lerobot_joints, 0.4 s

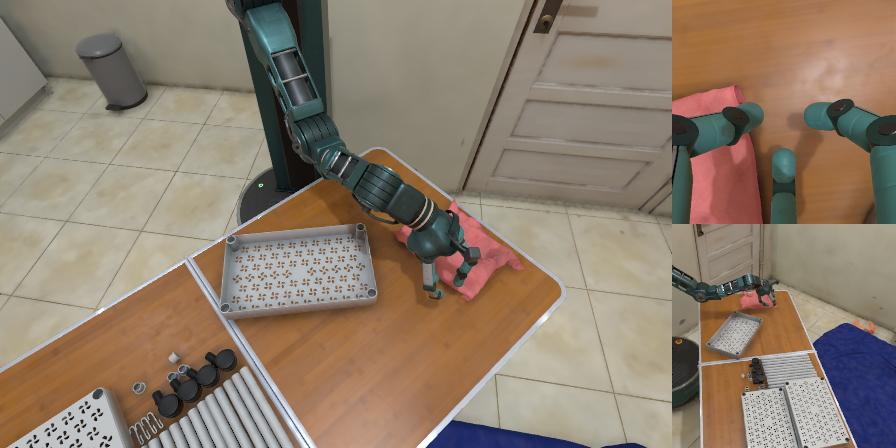R joints -36 47 69 41 -72 111, 563 448 760, 32 32 -89, 21 -94 -26, 35, tips 0 -26 153, 22 13 152, -23 13 152. Torso joints 439. Camera 904 305 1394, -58 -11 -81, -14 99 -3
{"j1.pos": -35.9, "j2.pos": 46.8, "j3.pos": 69.0, "j4.pos": 40.8, "j5.pos": -72.3, "j6.pos": 111.4, "grip.pos": 24, "thumb_x.pos": 0.0, "thumb_y.pos": -25.9, "thumb_z.pos": 152.5, "index_x.pos": 22.1, "index_y.pos": 12.7, "index_z.pos": 152.0, "middle_x.pos": -22.9, "middle_y.pos": 13.2, "middle_z.pos": 152.5, "t1.pos": 439.1}

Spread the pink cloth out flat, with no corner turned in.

{"j1.pos": -42.6, "j2.pos": 54.8, "j3.pos": 53.7, "j4.pos": 30.7, "j5.pos": -68.4, "j6.pos": 128.4, "grip.pos": 24, "thumb_x.pos": 0.0, "thumb_y.pos": -25.7, "thumb_z.pos": 152.5, "index_x.pos": 23.0, "index_y.pos": 13.2, "index_z.pos": 152.4, "middle_x.pos": -22.6, "middle_y.pos": 12.8, "middle_z.pos": 152.3, "t1.pos": 439.1}
